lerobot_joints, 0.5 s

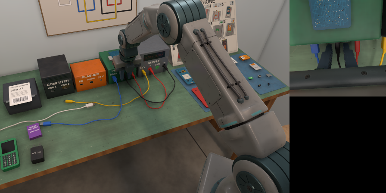R joints 37 58 -4 73 3 36 3, 591 -429 49, 16 -16 -97, -68 -73 0, 22. Torso joints 546. Base. Camera 217 328 718, 25 -69 -68, -92 -39 5
{"j1.pos": 36.6, "j2.pos": 57.9, "j3.pos": -3.5, "j4.pos": 72.8, "j5.pos": 3.0, "j6.pos": 36.4, "j7.pos": 2.8, "grip.pos": 20, "t1.pos": 545.8, "forward.pos": 0.0, "left.pos": 0.0, "turn_left.pos": 0.0}

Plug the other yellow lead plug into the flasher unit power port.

{"j1.pos": 38.7, "j2.pos": 52.4, "j3.pos": 0.8, "j4.pos": 77.5, "j5.pos": 1.5, "j6.pos": 36.5, "j7.pos": -6.0, "grip.pos": 25, "t1.pos": 545.7, "forward.pos": 0.0, "left.pos": 0.0, "turn_left.pos": 0.0}
